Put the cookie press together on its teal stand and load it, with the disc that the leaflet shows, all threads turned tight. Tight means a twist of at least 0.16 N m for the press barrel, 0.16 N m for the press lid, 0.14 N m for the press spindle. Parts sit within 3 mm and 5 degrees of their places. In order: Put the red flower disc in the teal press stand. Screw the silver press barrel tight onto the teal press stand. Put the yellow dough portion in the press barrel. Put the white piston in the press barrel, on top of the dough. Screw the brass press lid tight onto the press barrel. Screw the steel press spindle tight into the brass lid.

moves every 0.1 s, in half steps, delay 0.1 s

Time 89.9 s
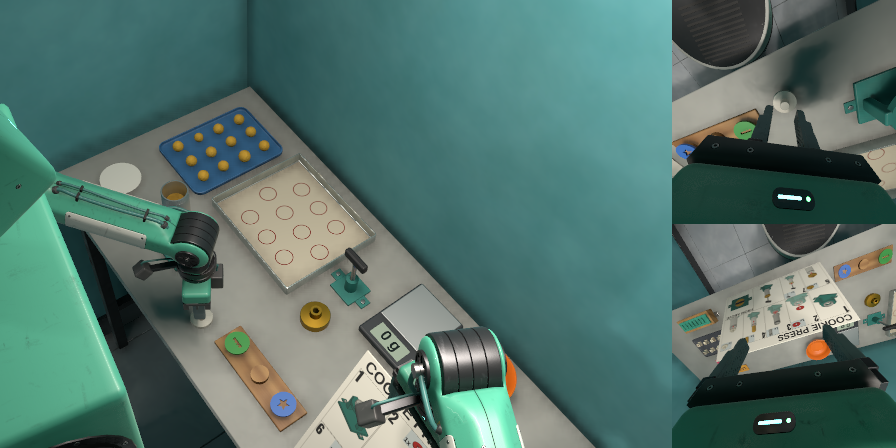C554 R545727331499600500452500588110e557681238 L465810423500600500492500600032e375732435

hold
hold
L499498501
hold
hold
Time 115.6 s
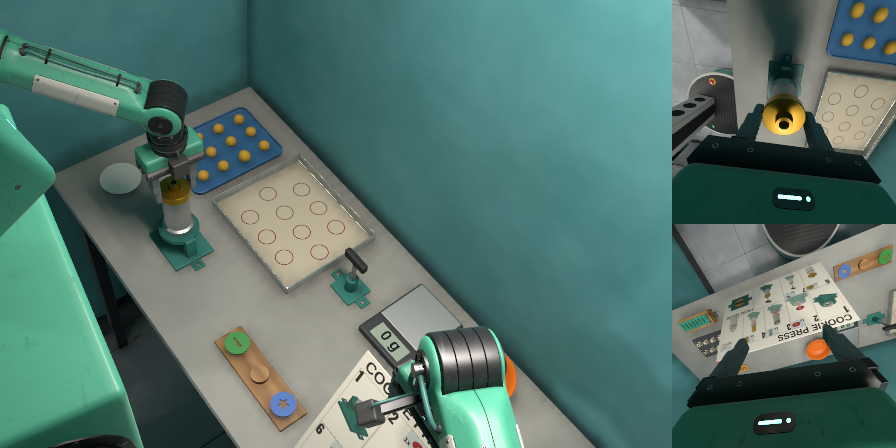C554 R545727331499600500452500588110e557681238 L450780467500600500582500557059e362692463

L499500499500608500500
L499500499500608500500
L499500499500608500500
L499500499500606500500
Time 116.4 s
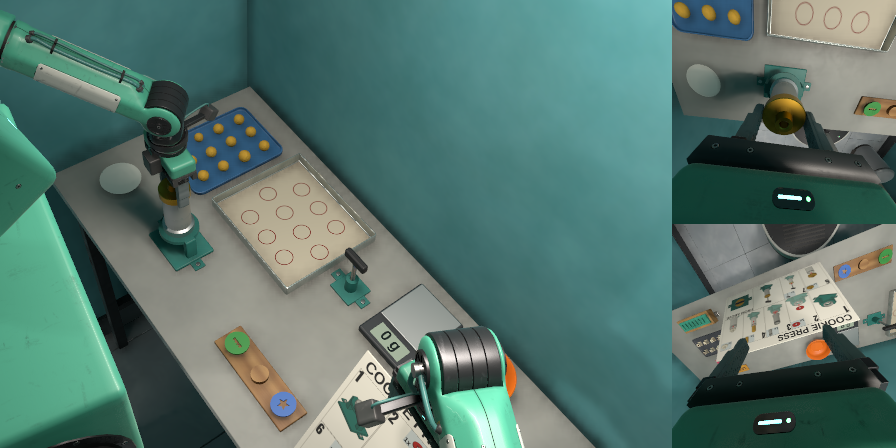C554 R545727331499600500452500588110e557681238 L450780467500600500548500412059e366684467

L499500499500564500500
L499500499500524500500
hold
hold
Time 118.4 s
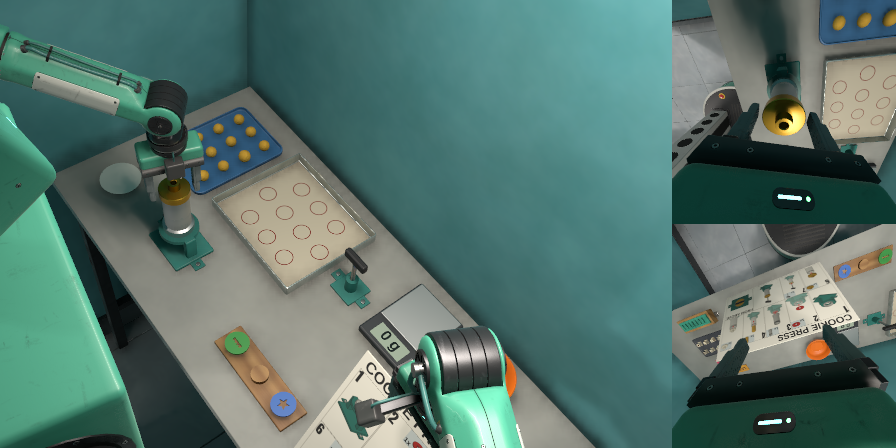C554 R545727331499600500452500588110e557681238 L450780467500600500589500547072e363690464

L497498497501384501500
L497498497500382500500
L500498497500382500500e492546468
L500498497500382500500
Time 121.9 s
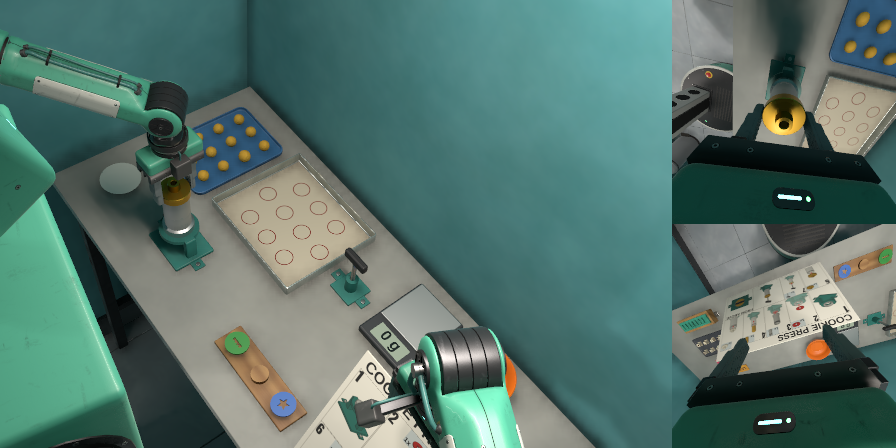C554 R545727331499600500452500588110e557681238 L450780467500600500583500556059e363692463

L499500499500608500500
L499500499500608500500
L499500499500606500500
L499500499500604500500
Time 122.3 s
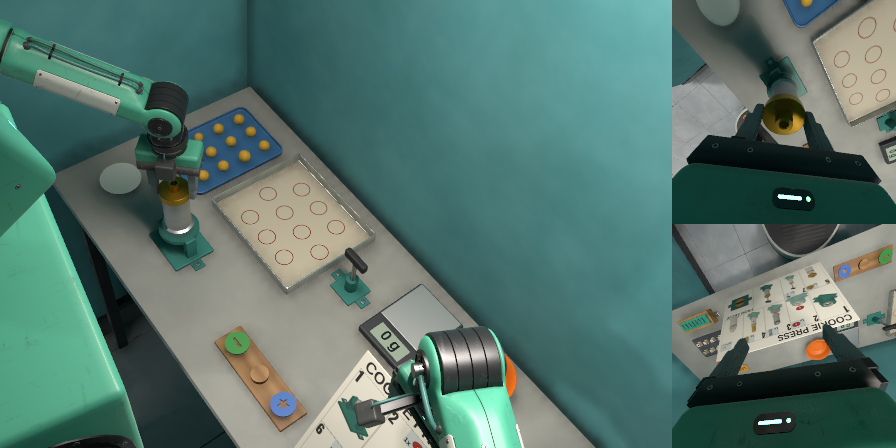C554 R545727331499600500452500588110e557681238 L450780467500600500600500491059e364687466

L499500499500592500500
L499500499500576500500
L499500499500556500500
L499500499500538500500
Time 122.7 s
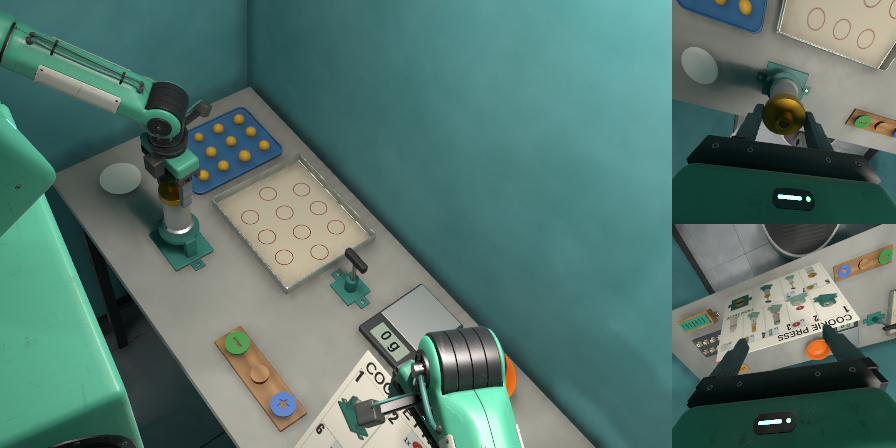C554 R545727331499600500452500588110e557681238 L450781467500600500565500424059e366685467

L499498499500520500500
hold
hold
L499498499500502500514
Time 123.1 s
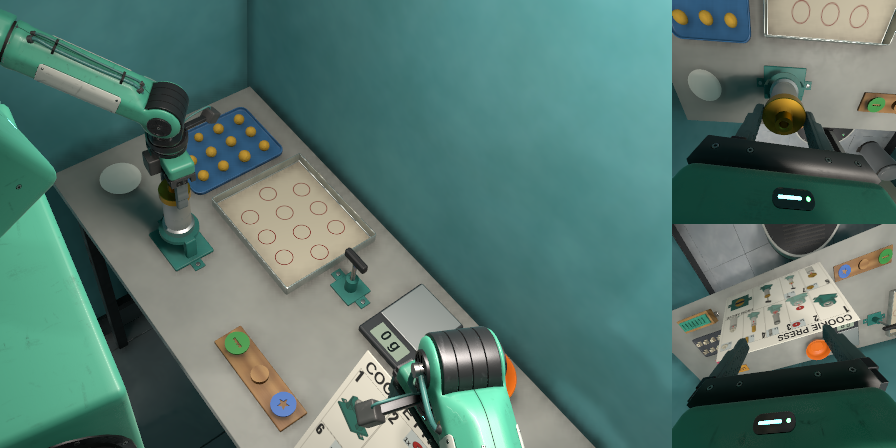C554 R545727331499600500452500588110e557681238 L450781467500600500552500414059e366684468

hold
hold
hold
hold
hold
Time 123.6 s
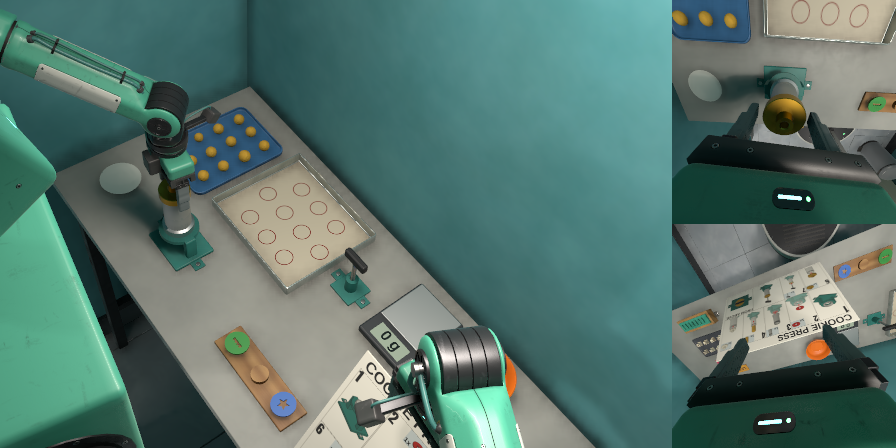C554 R545727331499600500452500588110e557681238 L450781467500600500551500414073e366684468

hold
hold
hold
L498498496
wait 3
L500482497
L501462499499498499500
L510440496499486499500
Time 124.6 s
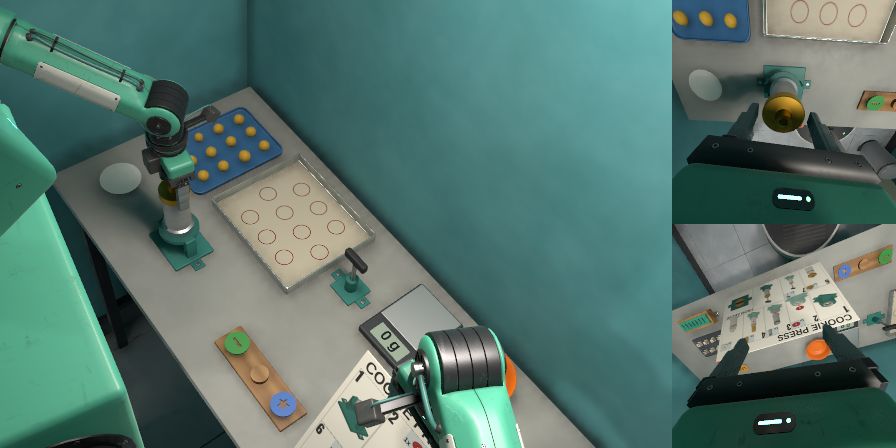C554 R545727331499600500452500588110e557681238 L450779466500600500551500414073e366683468

L524430492500472500488
L553442485501460501500
L580462477500452500479
L597486471499448501500e570614482
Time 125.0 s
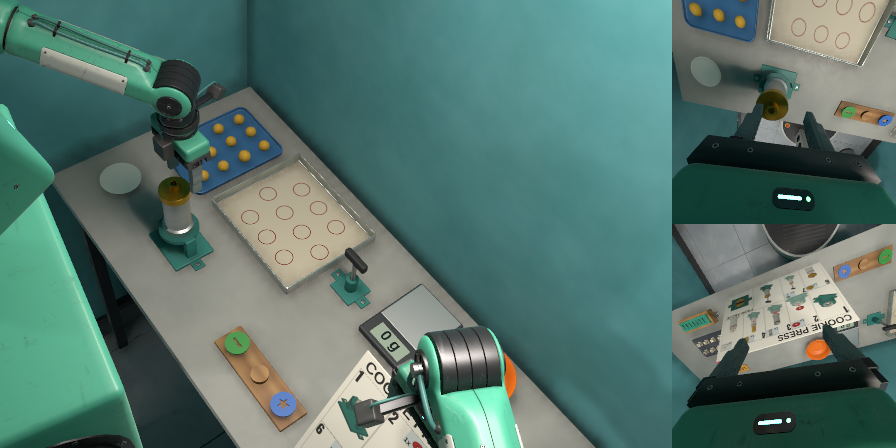C554 R545727331499600500452500588110e557681238 L458766465500600500569500428052e367682469

L603500471499446501489e586618474
L603512471500446500500
L600518471503448500496
L600522471503448500500
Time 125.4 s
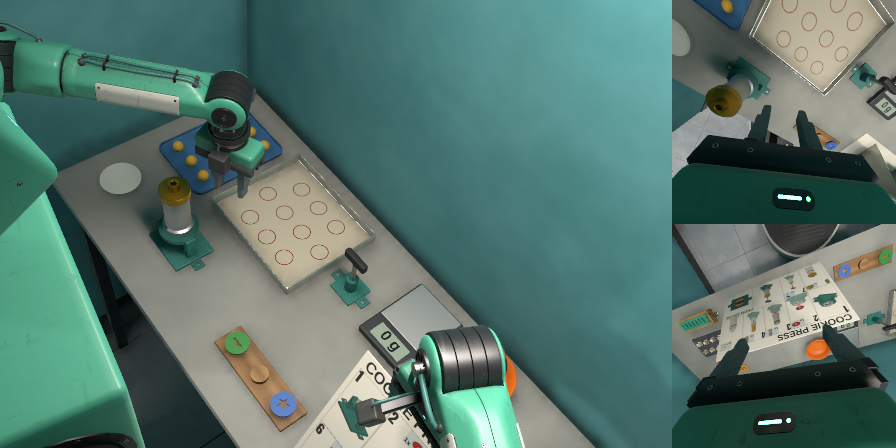C554 R546727331499600500452500588110e557681238 L479767459500600499592500460034e384704464

L598524472500448500500
L598528472500448500500
L598530472501446499500
L597532471501446499500
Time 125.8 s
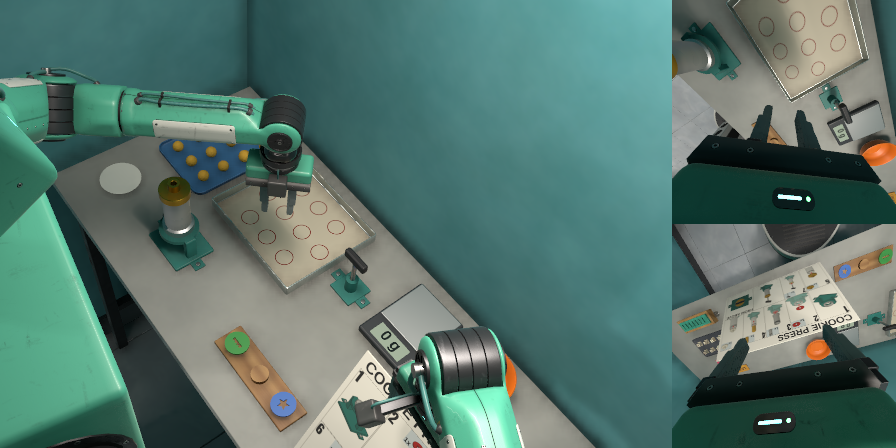C554 R545727331499600500452500588110e557681238 L501773454500600499600500498034e405719457

L594534474501448499500
L594536474500448500500
L594536474500448500500
L587534476503452500500
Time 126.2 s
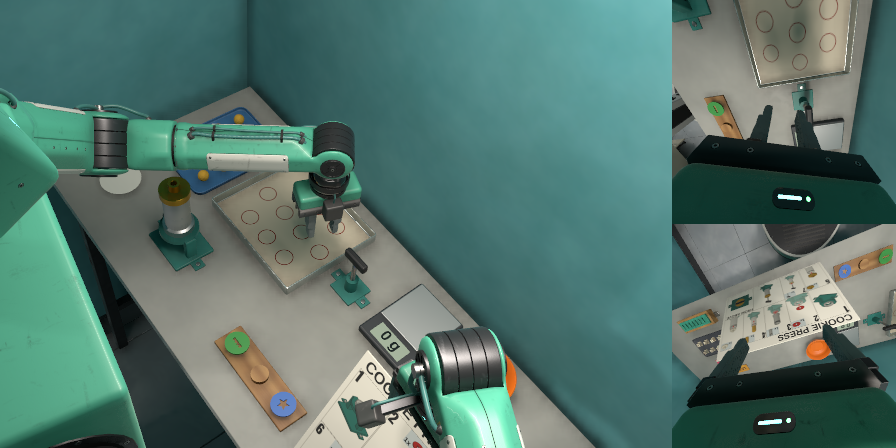C554 R545727331499600500452500588110e557681238 L522781448499600499593501536034e425727446

L572530480503458500500
L551522485501470499500
L530512492500482497500
L510506498501492499500
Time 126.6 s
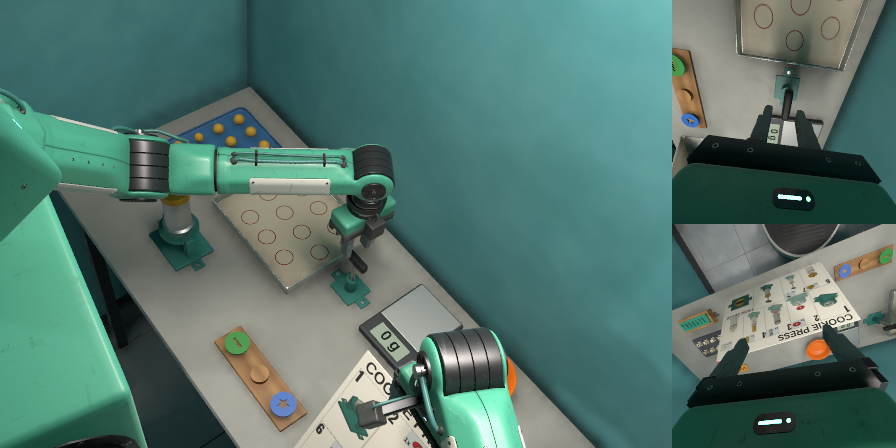C554 R546727330499600500452500588110e557681238 L536787444499600500580501559034e442729437

L500500500
L497498500
hold
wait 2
L496498502
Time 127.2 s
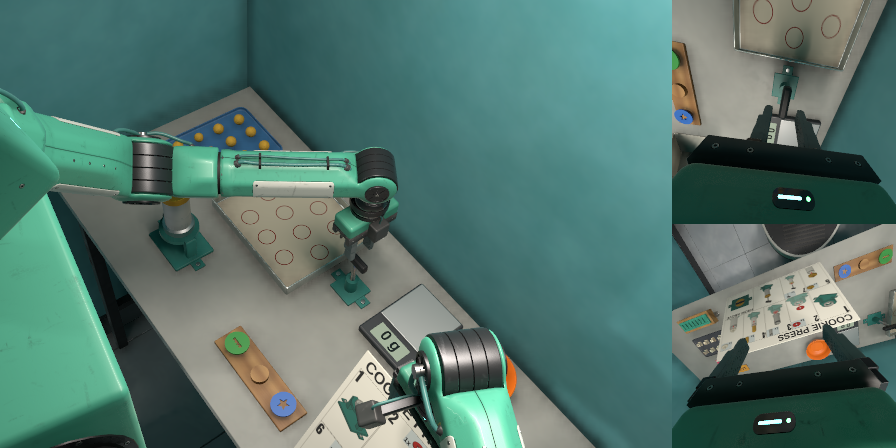C554 R546727330499600500452500588110e557681238 L537787444500600500579500561034e444729436

L497498503
L497498503
hold
hold
hold
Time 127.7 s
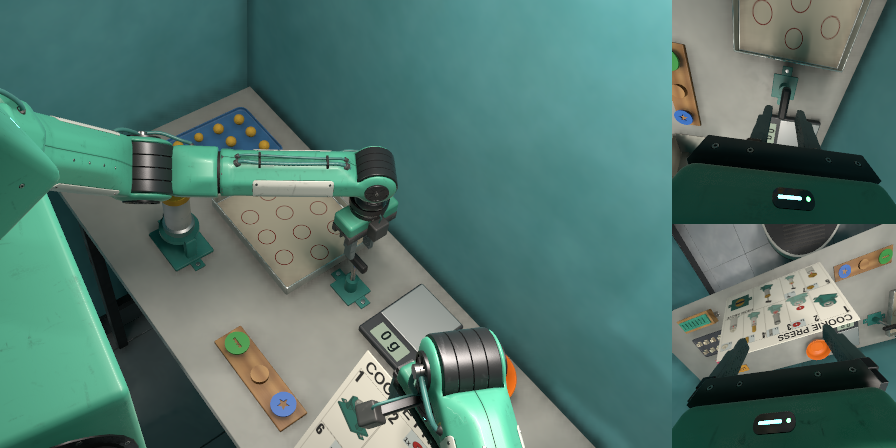C554 R546727330499600500452500588110e557681238 L537787444500600500579500561034e443729436

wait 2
L497512500
L497528500
L499540499
L499544499499498499500
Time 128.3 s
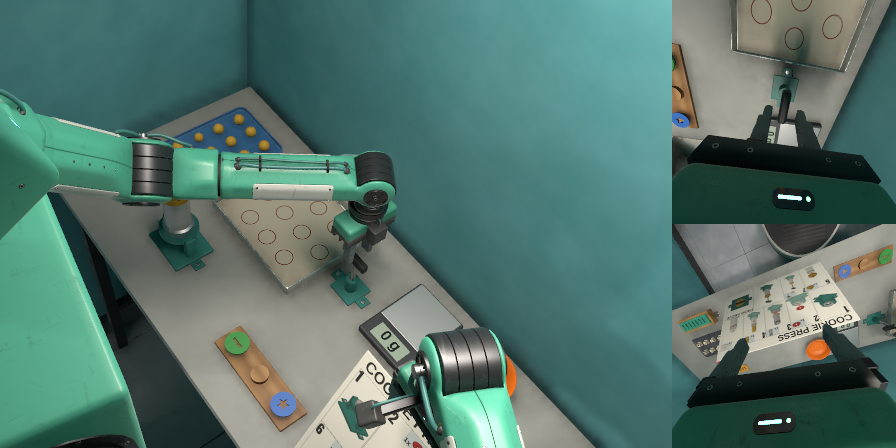C554 R546727330499600500452500588110e557681238 L537791444500600500579500561034e444729435

L499548499
L497546500
L497536500
L497524500
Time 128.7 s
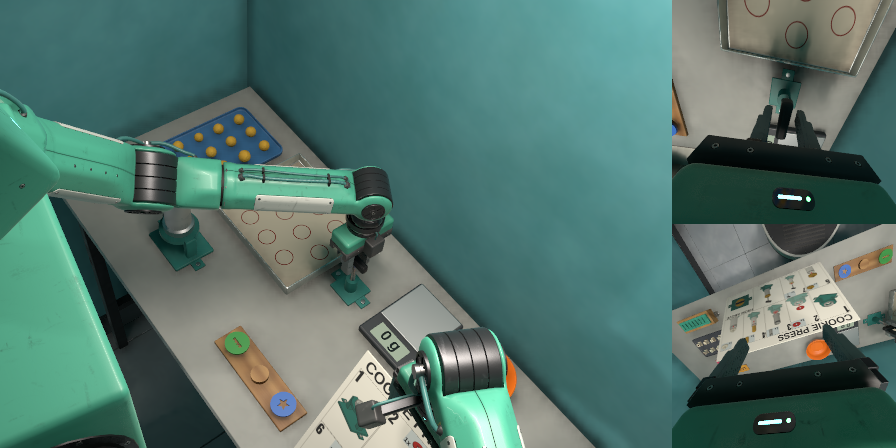C554 R546727330499600500452500588110e557681238 L537800444500600499579500562034e445731432

L499512499
hold
hold
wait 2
L497498500500500500466
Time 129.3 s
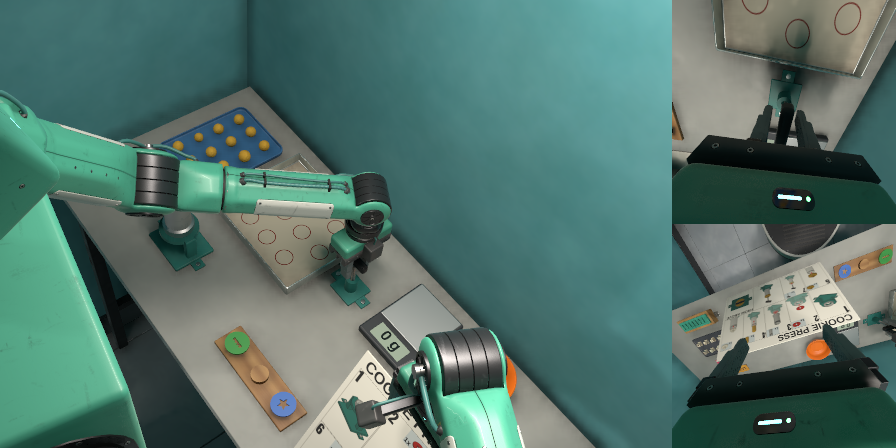C554 R546727330499600500452500588110e557681238 L537804444500600499579500562034e446731431

hold
hold
hold
L497494500
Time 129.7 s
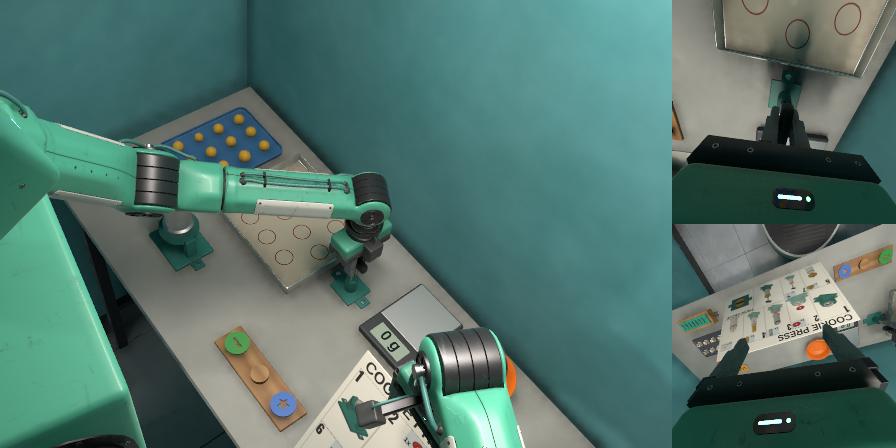C554 R546727330499600500452500588110e557681238 L537804444500600499579500562015e446731431

L497478500
L497458500
L497442500500492500500
L494432500500478500500
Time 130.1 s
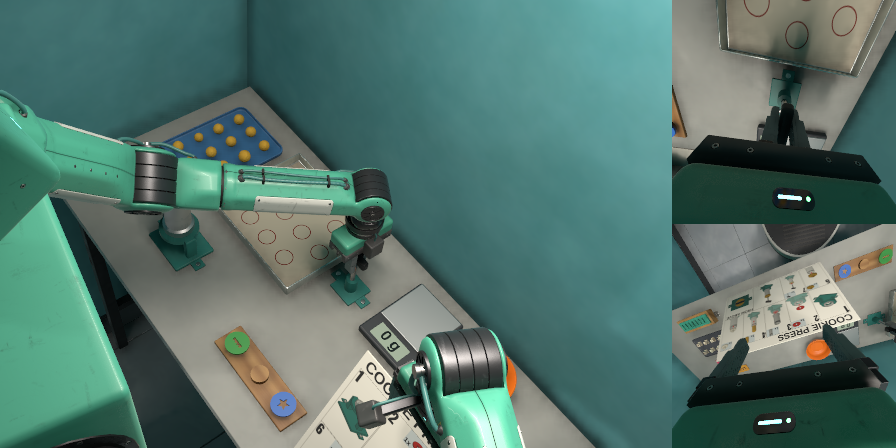C554 R546727330499600500452500588110e557681238 L537801444500600499579500562015e445731432

L482432505500454500500
L468438508501432501500
L452444512501418501500
L441448515500410500500e460528484
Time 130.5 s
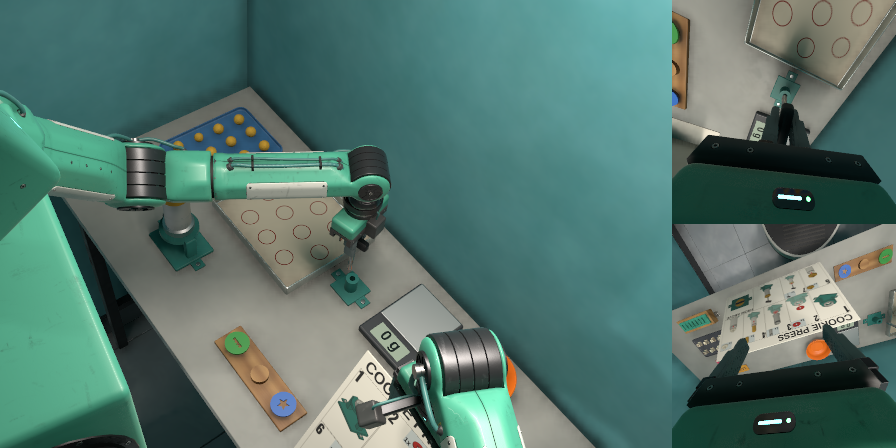C554 R546727330499600500452500588110e557681238 L534788445500600500562500579015e440732434

L434452517499406501500
L432456516499406501500
L431460517500406500500
L428462517500406500500
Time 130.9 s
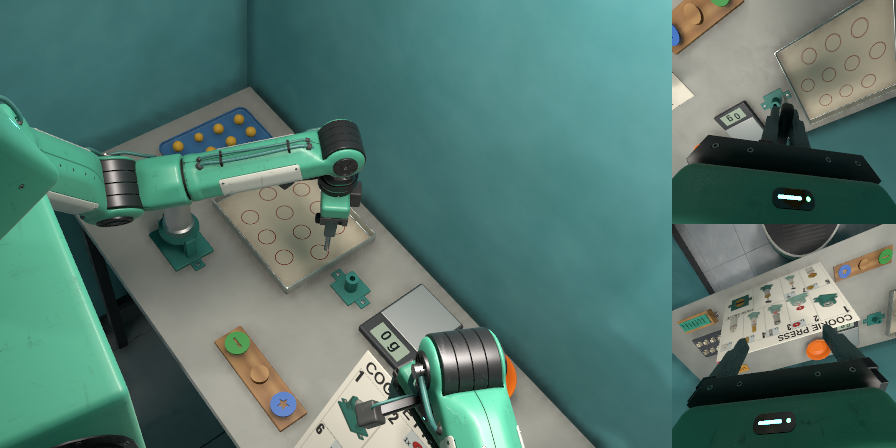C554 R545727330499600500452500588110e557681238 L521776449500600500492500600015e430738430

L428464517499408501500
L428466517500406503500
L428468517500406503500
L425470517501406501500e462510488
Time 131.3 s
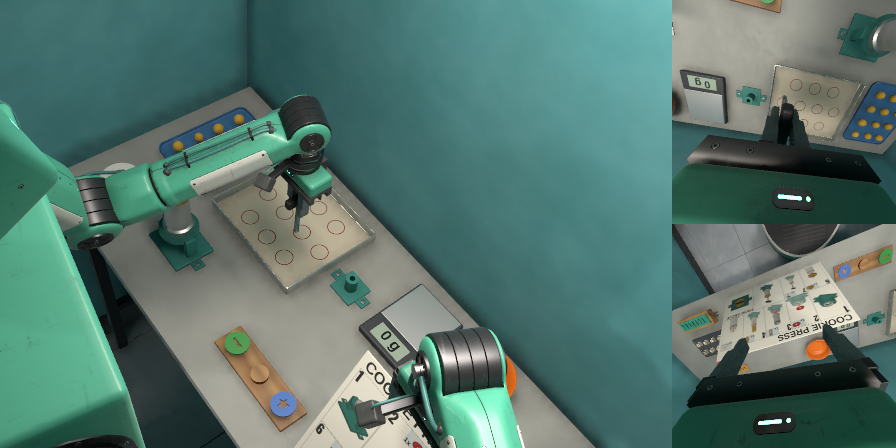C554 R545727331499600500452500588110e557681238 L506768453501600500431501572015e422743423

L425472517500408500500e433492535
L424472519500408500500e419478561
L423472520497406500500e421474557
L424472519497406500500e425472544
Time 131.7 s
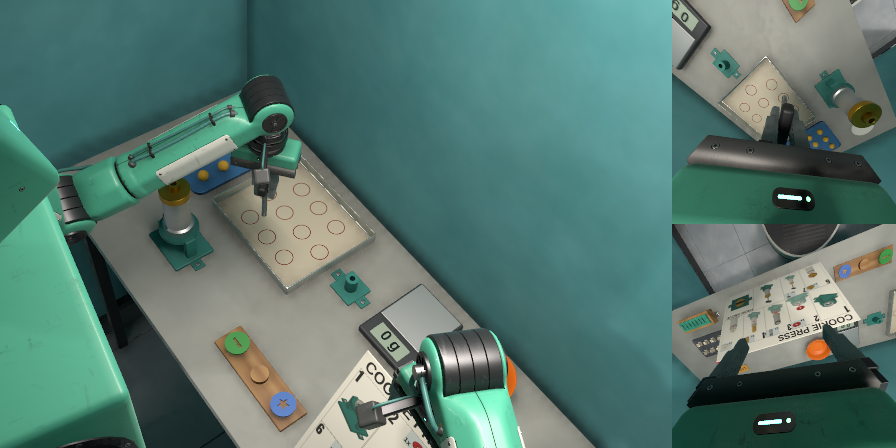C554 R546727330499600500452500588110e557681238 L490762456500600501401500512015e409743426

L427474518500406500500e429474531
L425476517500406500500e431476523
L425476517500406500500e432480516
L423476517499406501500e435480510
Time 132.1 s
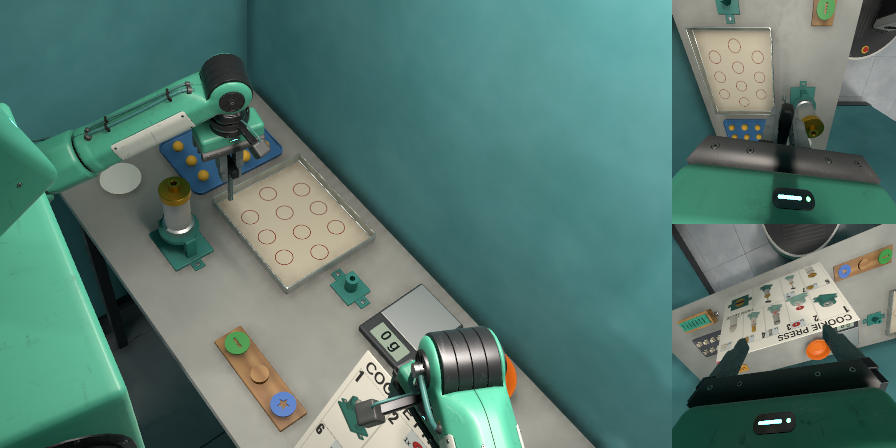C554 R545727331499600500452500588110e557681238 L474757461501600500416501446015e392738433

L421478519499406501500e438480504
L424482519500408500500e440482496
L432486516501418501500e449488493
L444490512500430503500e462492488
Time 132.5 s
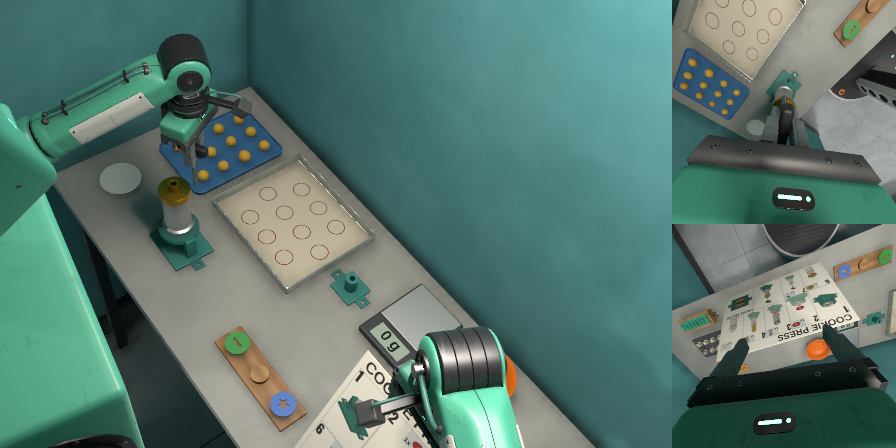C554 R545727331499600500452500588110e557681238 L460753464501600500461500408015e378734433

L462496508499452501500e479498488
L476502505500470500500e488502489
L489502500501486501500
L496500499
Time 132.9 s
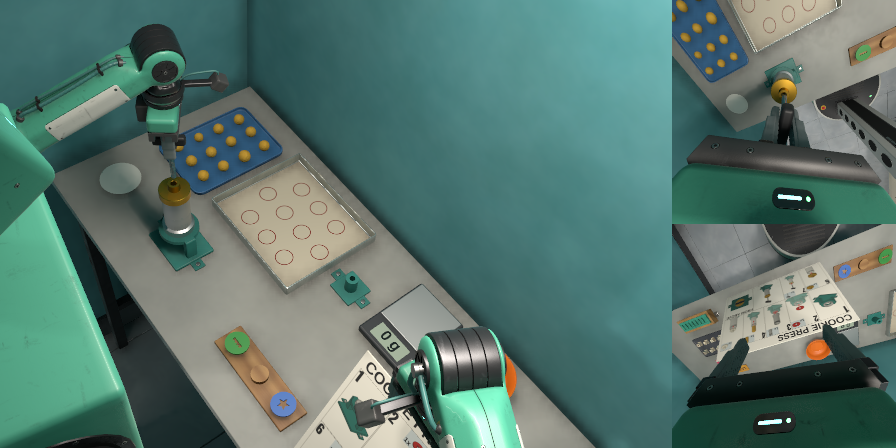C554 R545727331499600500452500588110e557681238 L450752467500600499507499400015e371733431

hold
hold
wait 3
L498498496
hold
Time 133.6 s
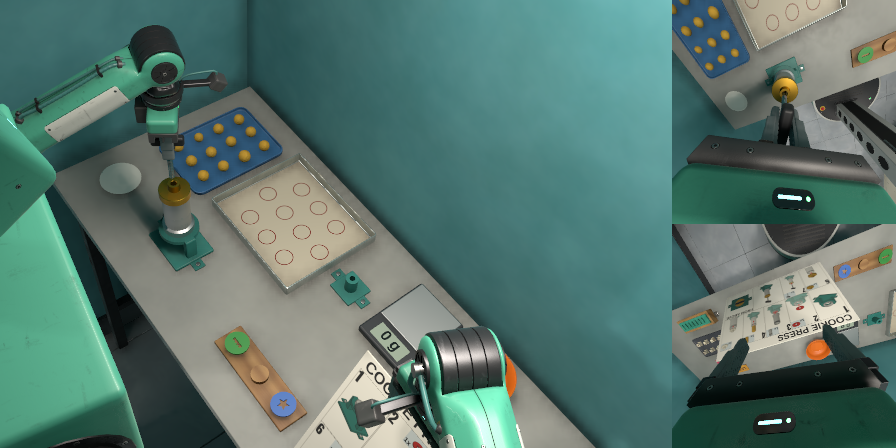C554 R545727331499600500452500588110e557681238 L449753467500600500509500400015e371733430

hold
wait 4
L500500497500490500500
L501504499500480500500e507508493
L501510499501476499500
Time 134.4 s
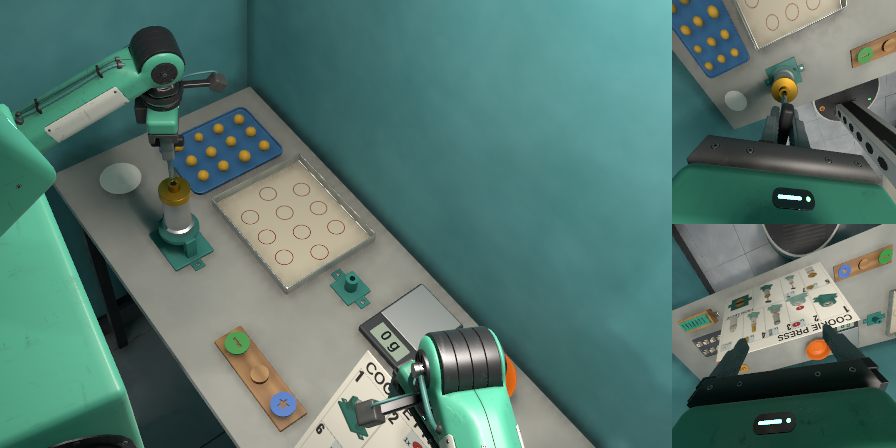C554 R545727331499600500452500588110e557681238 L449753467500600500511500401015e372734430

L501512499501480499500
L500514497500488500500
L499512499500494500500
L497512500
